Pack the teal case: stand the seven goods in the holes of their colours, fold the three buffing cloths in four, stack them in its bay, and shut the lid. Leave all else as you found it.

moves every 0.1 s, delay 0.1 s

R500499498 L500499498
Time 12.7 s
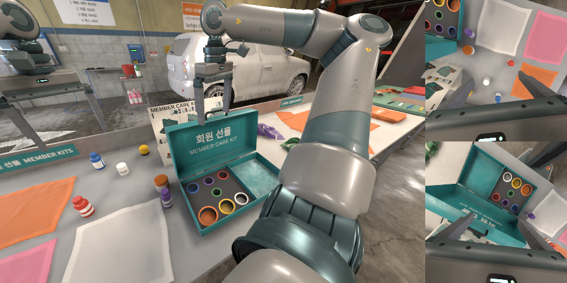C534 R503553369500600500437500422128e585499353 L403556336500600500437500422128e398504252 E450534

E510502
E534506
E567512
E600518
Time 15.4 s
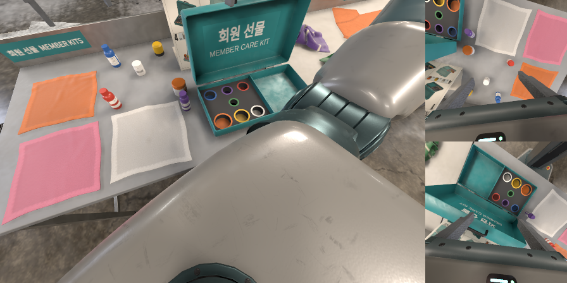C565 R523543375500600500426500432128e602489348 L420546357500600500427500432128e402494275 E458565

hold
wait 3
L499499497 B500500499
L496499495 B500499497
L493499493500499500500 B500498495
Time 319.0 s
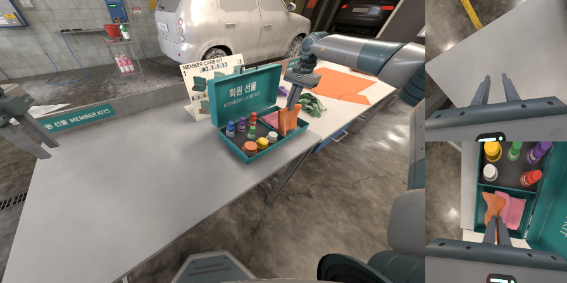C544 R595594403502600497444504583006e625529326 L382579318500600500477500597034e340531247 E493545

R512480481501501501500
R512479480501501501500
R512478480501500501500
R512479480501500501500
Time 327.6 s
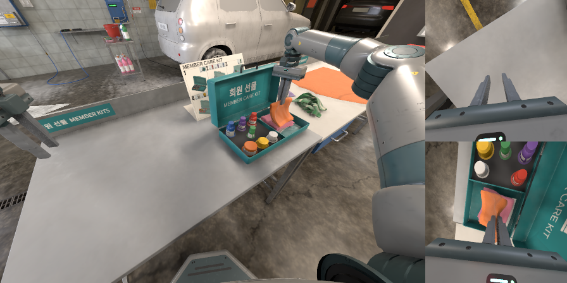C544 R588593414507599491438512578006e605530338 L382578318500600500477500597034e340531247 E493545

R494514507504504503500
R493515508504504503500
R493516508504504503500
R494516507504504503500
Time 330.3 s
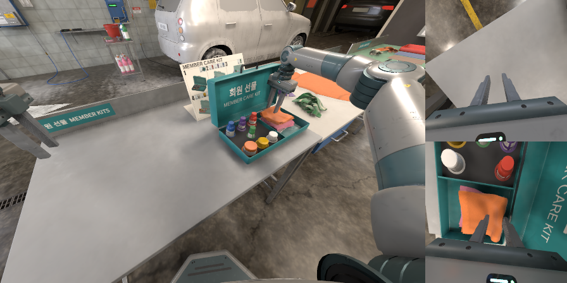C545 R582607421498600503445496583040e608537338 L382578318500600500477500597034e340531247 E493545

R500474496507499505500
R502471489
R504469481502498501500
R506466470499496499500
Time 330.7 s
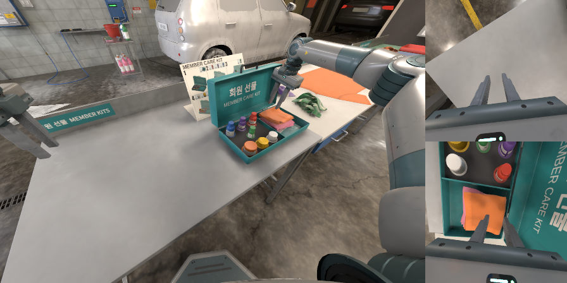C544 R583597419493599510444488582040e617532332 L382578318500600500477500597034e340531247 E493545

R507464463497495498500
R506464461496495498500
R506468464496496498500
R505474471497496498500
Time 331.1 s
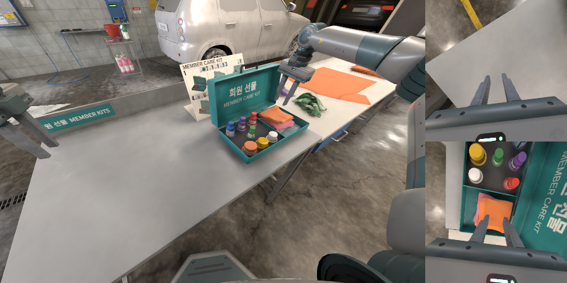C544 R585586408495600507440492579040e624526326 L382578318500600500477500597034e340531247 E493545

R504482479497497498500
R502489487
hold
hold
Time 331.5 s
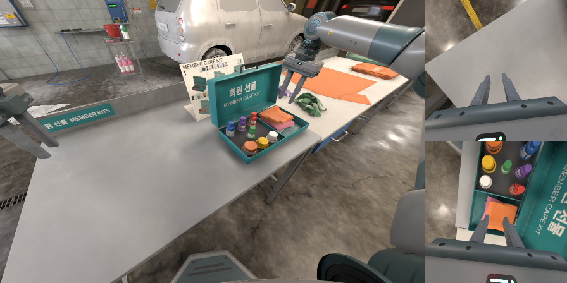C544 R586582403497600505438494578040e626524324 L382578318500600500477500597034e340531247 E493545

hold
R497490500501501501494
R493480502503501502500
R487465504505502504500e494484499
R483454506506502505494
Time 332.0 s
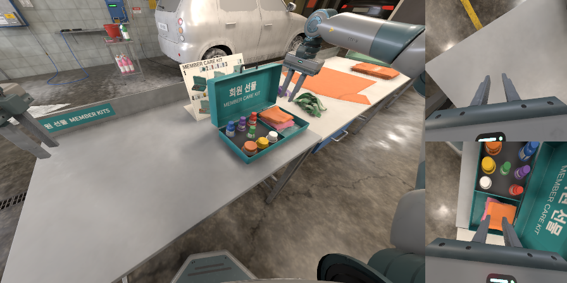C544 R585579403496600505438493578034e626523323 L382578318500600500477500597034e340531247 E493545

R478444508508503506500
R474440511509503506500
R466443516509504506500
R459449523509503506500
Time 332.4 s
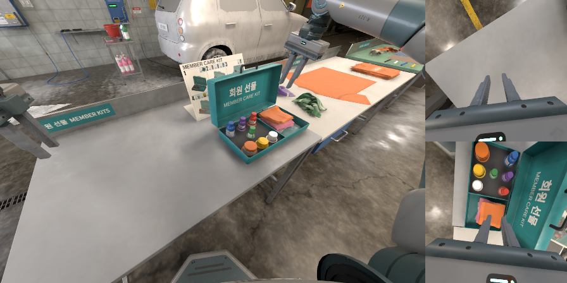C544 R578563405490599513441483579028e623516323 L382579318500600500477500597034e340531247 E493545

R453457528508503506500
R451463532508502506497
R453471531508502505500
R457480530507502504500
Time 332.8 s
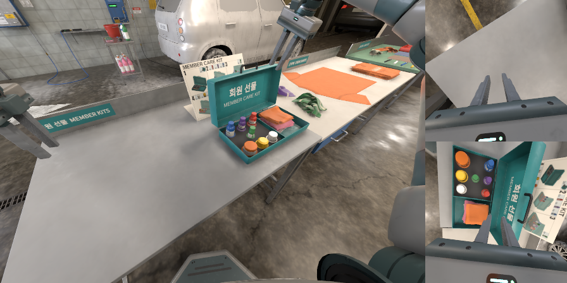C544 R564548414484596523446472579025e612510327 L382579318500600500477500597034e340531247 E493545

R462491528506501503500
R467500527505501503500
R474505523
R481506518503500502500
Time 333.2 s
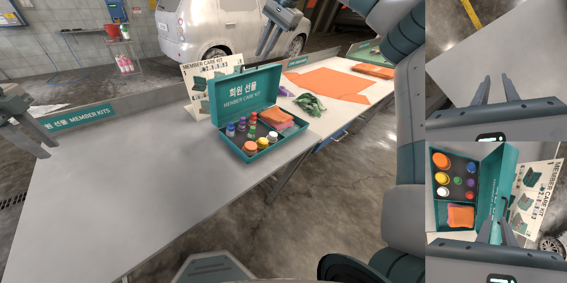C544 R549543425480593530448464578025e598509334 L382579318500600500477500597034e340531247 E493545

R489504510
R495502504
hold
hold
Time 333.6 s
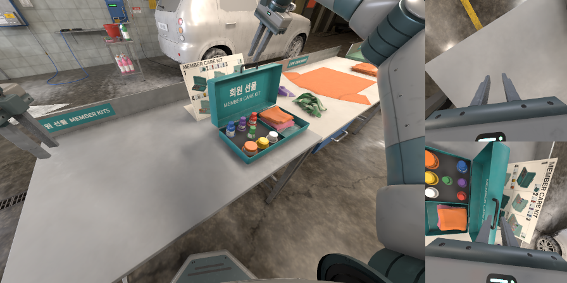C545 R545545428479593531449463577025e595510335 L382579318500600500477500597034e340531246 E493545

hold
hold
R500505501e496501502
R499512502
R497518504
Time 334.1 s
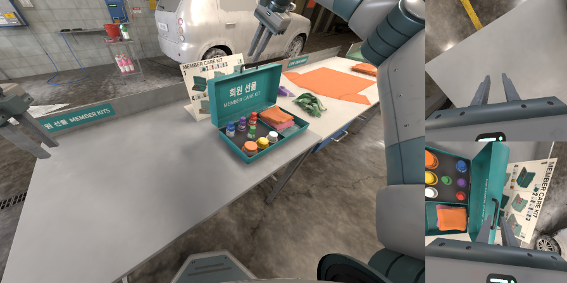C544 R544545429479593531449462577025e595510335 L382579318500600500477500597034e340531247 E493545

R497520505
R498520505
R498517504
R499512501
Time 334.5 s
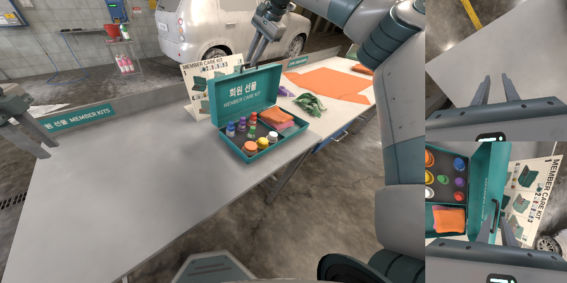C544 R543552431479593531449462577025e595512336 L382579318500600500477500597034e340531247 E493545

R500505500
hold
hold
hold
hold
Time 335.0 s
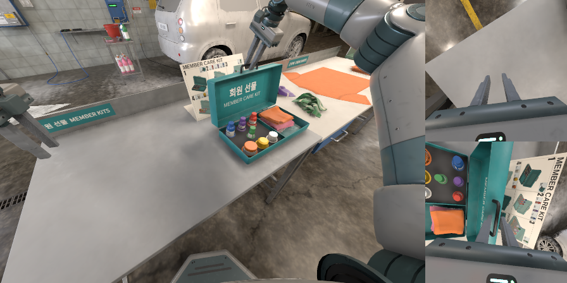C544 R543555431479593531449462577025e595514337 L382579318500600500477500597034e340531247 E493545

R501499499500500500496
hold
R501499498500500500496
hold
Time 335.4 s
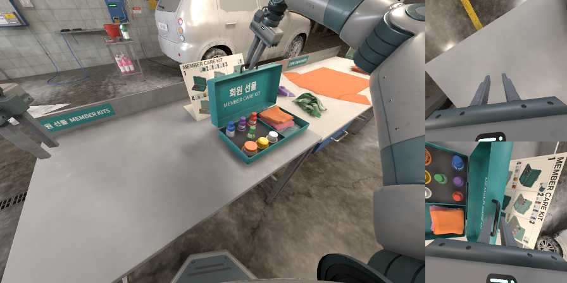C544 R543555431479593531449462577017e595514337 L382579318500600500477500597034e340531247 E493545

R501499498500500500496
R501499499
R501499499500500500497
hold
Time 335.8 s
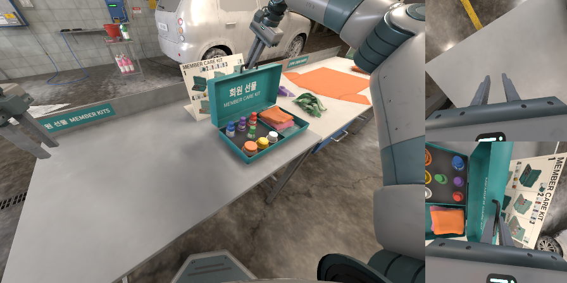C544 R543555431479593531449463577010e595514337 L382579318500600500477500597034e340531247 E493545

R501499499500500500497
hold
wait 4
R504498493501500501500
R508496487
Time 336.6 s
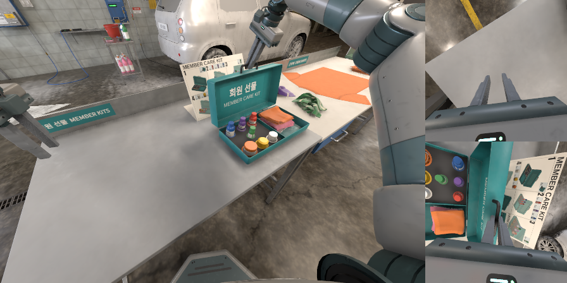C544 R543555431479593531449463577010e595514337 L382579318500600500477500597034e340531247 E493545

R512495481502500501500
R515494477
R516495475502499501500
R516496475
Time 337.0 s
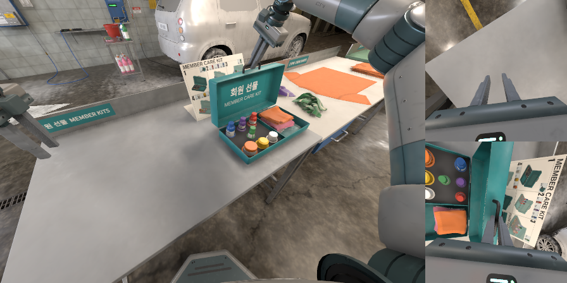C544 R546553426478592533450460577010e605513332 L382579318500600500477500597034e340531246 E493545

R516497475501499501500
R515499476501500501500
R515500476501500501500
R515500476502500501500e526501483
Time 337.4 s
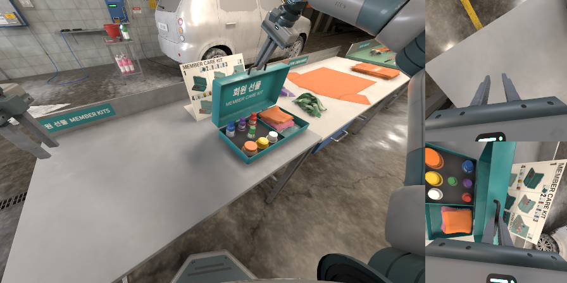C544 R551552420477591535450458576010e613514328 L382579318500600500477500597034e340531247 E493545

R516502475
R516502475501500501500
R515503476501500501500
R515504477501500501500
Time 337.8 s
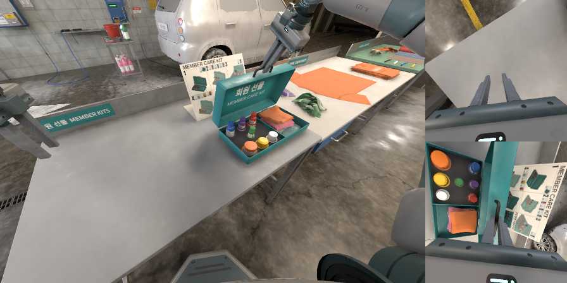C544 R555553412476590537451456575010e623514322 L382579318500600500477500597034e340531247 E493545

R513504479
R511504482501500501500
R508503488
R504501493
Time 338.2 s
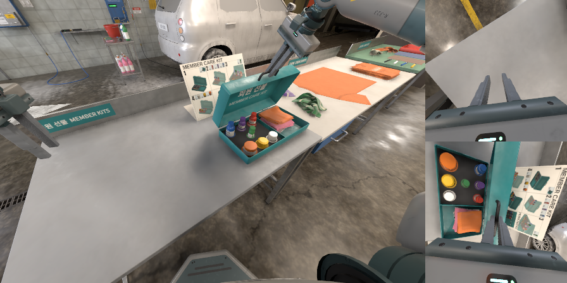C544 R560554406475589539451454574010e630517317 L382579318500600500477500597034e340531247 E493545

hold
hold
R505502492
R510505484501500500500
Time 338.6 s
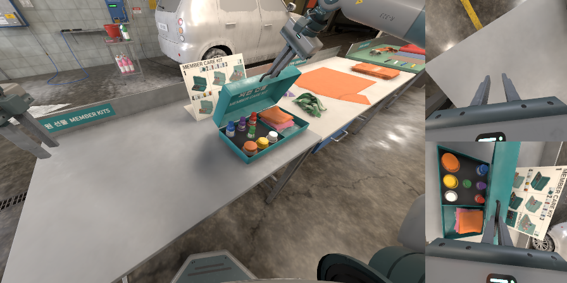C544 R561554404474588539452453574010e632517315 L382579318500600500477500597034e340531247 E493545

R515509476501500501500
R518511472502500501500
R518514471502500502500
R518515471502500502500
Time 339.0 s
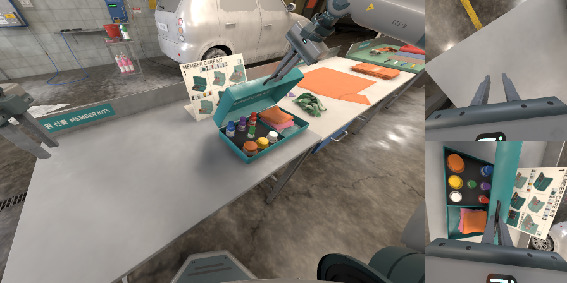C544 R565557398474587541452452573010e638520310 L382579318500600500477500597034e340531247 E493545

R518517472502500502500e525516474
R517519472e524516473
R517520473502500502500e523518473
R517522474e521519474
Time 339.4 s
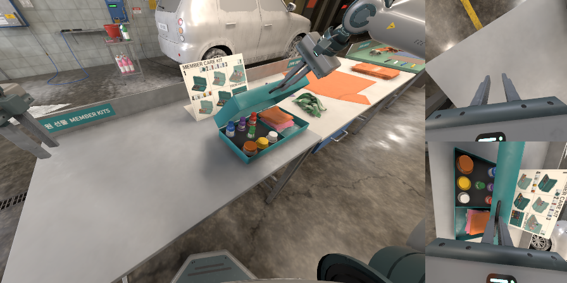C544 R570562389472586543453448571010e647526301 L382579318500600500477500597034e340531247 E493545

R516523475502500502500
R515525476
R514526477502500502500
R514527478
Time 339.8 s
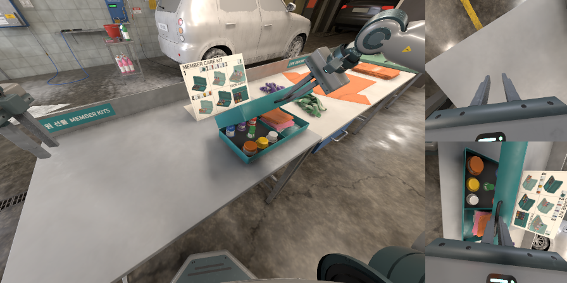C544 R576570382470584546454445570010e655533292 L382578318500600500477500597034e340531247 E493545

R513528479502500502500
R512529480502500502500
R511530482502500502500
R511531483502500502500
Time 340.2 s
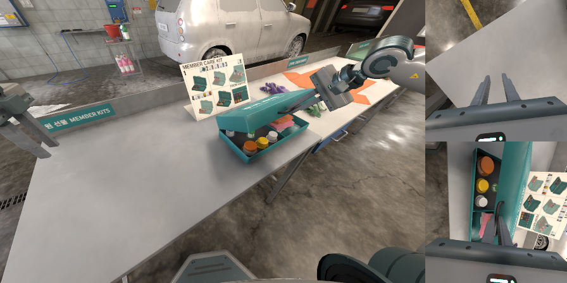C544 R580579375468582548454442568010e660540283 L382578318500600500477500597034e340531247 E493545

R510531484502500502500
R509532485
R507530487501501501500
R506528489501500501500
